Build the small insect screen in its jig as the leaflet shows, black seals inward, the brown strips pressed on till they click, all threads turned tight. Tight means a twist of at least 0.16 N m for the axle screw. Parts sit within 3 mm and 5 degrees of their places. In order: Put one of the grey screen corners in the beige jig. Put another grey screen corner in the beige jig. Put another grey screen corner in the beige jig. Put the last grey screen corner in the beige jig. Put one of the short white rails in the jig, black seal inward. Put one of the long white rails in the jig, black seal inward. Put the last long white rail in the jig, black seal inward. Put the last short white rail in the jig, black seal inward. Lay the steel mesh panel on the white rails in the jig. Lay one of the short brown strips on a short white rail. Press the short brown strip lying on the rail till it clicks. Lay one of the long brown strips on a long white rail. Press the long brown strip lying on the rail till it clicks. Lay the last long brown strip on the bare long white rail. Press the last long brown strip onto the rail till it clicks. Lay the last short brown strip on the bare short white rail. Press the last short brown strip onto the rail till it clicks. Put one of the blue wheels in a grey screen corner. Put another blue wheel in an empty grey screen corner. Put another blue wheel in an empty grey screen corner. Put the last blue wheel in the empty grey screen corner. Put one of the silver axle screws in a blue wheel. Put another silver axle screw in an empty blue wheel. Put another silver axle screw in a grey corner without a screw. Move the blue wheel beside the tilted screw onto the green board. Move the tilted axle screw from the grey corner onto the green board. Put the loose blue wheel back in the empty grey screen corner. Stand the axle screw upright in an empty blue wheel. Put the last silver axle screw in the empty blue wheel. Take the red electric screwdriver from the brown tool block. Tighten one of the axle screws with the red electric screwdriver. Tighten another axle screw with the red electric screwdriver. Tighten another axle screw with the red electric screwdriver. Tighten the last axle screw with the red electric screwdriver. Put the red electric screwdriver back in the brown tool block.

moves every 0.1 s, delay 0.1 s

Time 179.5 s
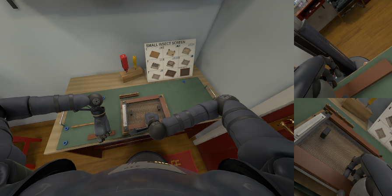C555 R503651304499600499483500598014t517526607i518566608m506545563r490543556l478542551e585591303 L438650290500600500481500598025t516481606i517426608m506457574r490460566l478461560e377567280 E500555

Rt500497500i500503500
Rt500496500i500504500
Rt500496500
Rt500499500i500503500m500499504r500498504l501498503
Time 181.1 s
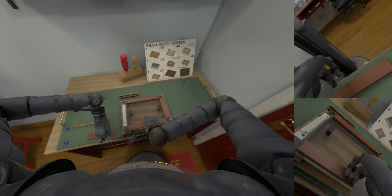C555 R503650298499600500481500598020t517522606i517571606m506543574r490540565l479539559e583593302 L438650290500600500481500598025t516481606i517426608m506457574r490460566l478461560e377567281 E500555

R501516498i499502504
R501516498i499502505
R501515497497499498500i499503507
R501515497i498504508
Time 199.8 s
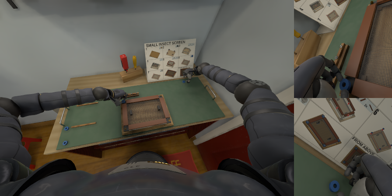C555 R582650402500600500481500598021t516521606i517572607m506543574r490540566l479540559e597573305 L457650346500600500444500417009t518471607i518438608m506456563r490458556l478458551e381571285 E500555

L500500500
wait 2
L500502500
L500503500
L500502500
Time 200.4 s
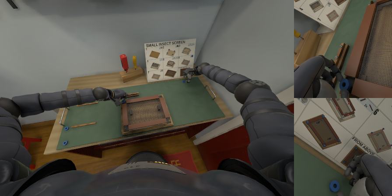C555 R582650402500600500481500598021t516521606i517572607m506543574r490540566l479540559e597573305 L457651346500600500444500417009t518471607i518438608m506456563r490458556l478458551e381571285 E500555

L500501500
hold
hold
Lt500497498i501505497
Lt500499499i500502499
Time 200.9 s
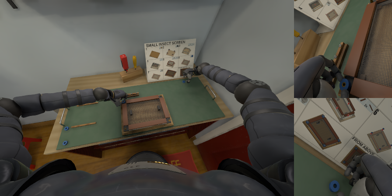C555 R582650402500600500481500598021t516521606i517572607m506543574r490540566l479540559e597573305 L457651346500600500444500417009t518471607i518438608m506456563r490458556l478458551e382572285 E500555

Lt500501500i500499500
Lt500503500i500498500
Lt500504500i500497500
Lt499504500i499496500
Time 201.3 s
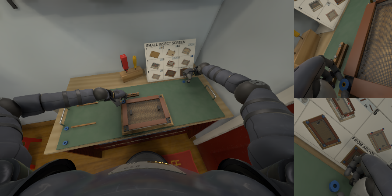C555 R582650402500600500481500598021t516521606i517572607m506543574r490540566l479540559e597573305 L457651346500600500444500417013t518473607i518435608m506456563r490458556l478458551e382572285 E500555

Lt499503500i499495500m500501505r500500503l501502502
Lm500500506r500501504l501503504
Lm500500506r500500505l500501504
Lm500500506r500500504l500501502
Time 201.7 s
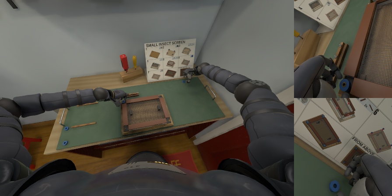C555 R582650402500600500481500598021t516521606i517572607m506543574r490540566l479540559e597573305 L457651346500600500444500417018t517476607i517431608m506456568r490458559l479460554e382572285 E500555

L500498500i500500499m500500505r500500503l500500502
L499490499m500500504
L497481497500501500500t500499500r500500502l500500502
L487479488500503500500
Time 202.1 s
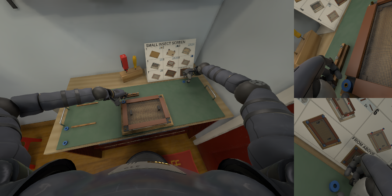C555 R582650402500600500481500598021t516521606i517572607m506543574r490540566l479540559e597573305 L457647345500600500444500417018t517476607i517430607m506456574r490458563l478460557e380570284 E500555

L476483478500504500500r500500502l500500502
L468491470500505500500r500501501
L464497467499506500500e477483462
L462500466499505500500r500501501l501500501e479482459
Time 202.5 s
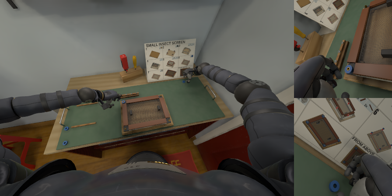C555 R582650402500600500481500598021t516521606i517572607m506543574r490540566l479540559e597573305 L444642333500600500438500422017t517475607i517430607m506456574r490459565l478460559e370563270 E500555

L462500466500505500500
L463500466500506500500
L463500466499506500500l500501501
L462500466499505500500
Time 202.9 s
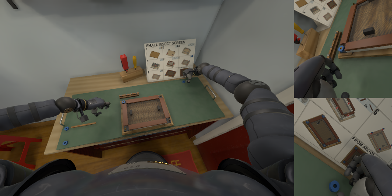C555 R582650402500600500481500598021t516521606i517572607m506543574r490540566l479540559e597573305 L427642318500600500432500427017t517475607i517430607m506456574r490460566l479461559e363556249 E500555

L463500466500505500500
L463501466500506500500
L463501466499506500500
L462500466499506500500e503492459
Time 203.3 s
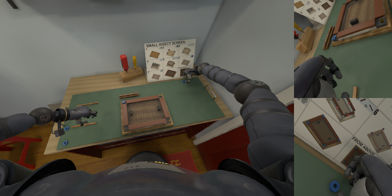C555 R582650402500600500481500598021t516521606i517572607m506543574r490540566l479540559e597573305 L412643305500600500427500432017t517475607i517430607m506456574r490460566l479461560e362552234 E500555

L462500466500506500500e505495458
L463500467500506500500
L463501467500506500500
L463504467500506500500
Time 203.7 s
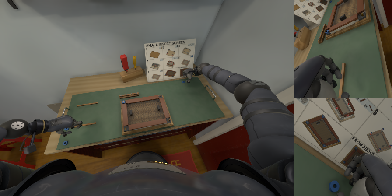C555 R582650402500600500481500598021t516521606i517572607m506543574r490540566l479540559e597573305 L396643290500600500422500438017t517475607i517430607m506456574r490460566l479461560e365549216 E500555

L466508469500506500500
L474516476499505500500
L483522485499504501500
L492516494
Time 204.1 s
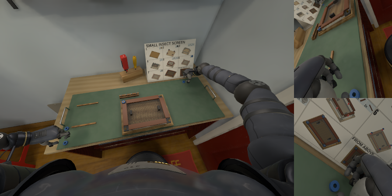C555 R582650402500600500481500598021t516521606i517572607m506543574r490540566l479540559e597573305 L382649278500600500417500445017t517475607i517430607m506456574r490460566l479461560e367551207 E500555

L498505499
L500500499500500500500
L501499499
hold
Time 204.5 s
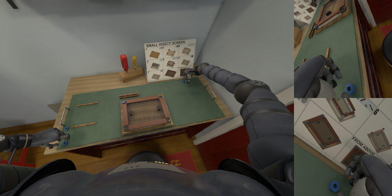C555 R582650402500600500481500598021t516521606i517572607m506543574r490540566l479540559e597573305 L381650277500600500416500445017t517475607i517430607m506456574r490460566l479461560e367551207 E500555

L500501501t500503499i500498500
L500508501
L501515500
L501516500
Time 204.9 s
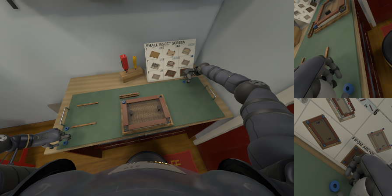C555 R582650402500600500481500598021t516521606i517572607m506543574r490540566l479540559e597573305 L382654277500600500416500445021t517478606i517429607m506456574r490460566l479461560e366552210 E500555

L500512500
L500508500
L500506500
hold
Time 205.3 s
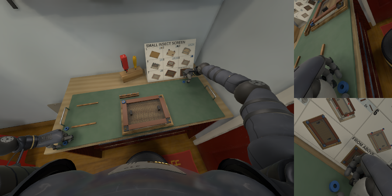C555 R582650402500600500481500598021t516521606i517572607m506543574r490540566l479540559e597573305 L382658277500600500416500445021t517478606i517428607m506456574r490460566l479461560e366554212 E500555

L500501500
L500500500
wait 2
Lt500496500i500505500
hold
Li500505500
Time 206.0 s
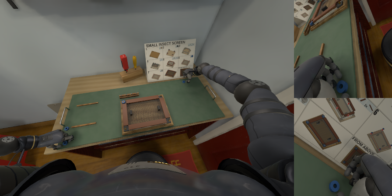C555 R582650402500600500481500598021t516521606i517572607m506543574r490540566l479540559e597573305 L382658277500600500416500445020t517477606i517430607m506456574r490460566l479461560e365554212 E500555

Lt500497500i500505500
hold
Lt500498500i500505500
Lt500497500i500505500
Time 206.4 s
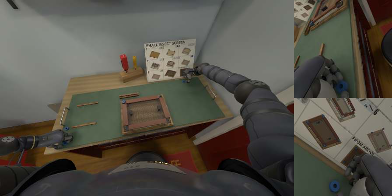C555 R582650402500600500481500598021t516521606i517572607m506543574r490540566l479540559e597573305 L382658277500600500416500445012t517473606i518436608m506456574r490460566l479461560e366554212 E500555

Lt500500499i500501499l500500499
Lt500497499i500503498m500500497r500500498l501500498
Lt501496498i501504497r500500497l501500497
Lm500500497
